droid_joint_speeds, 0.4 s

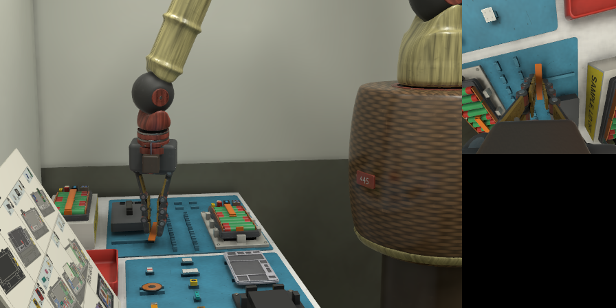R joints 14 43 35 78 -20 25 -61, 597 -184 866, -3 -14 -99, 91 -42 3, 13. Torso joints 407. Base. Camera 1009 1130 1270, -40 -90 -18, -91 41 0

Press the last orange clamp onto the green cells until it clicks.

[0.12, -0.45, 0.18, 0.60, 0.14, -0.39, -0.42, 0.94, 0.000, 0.000, 0.000, 0.000]
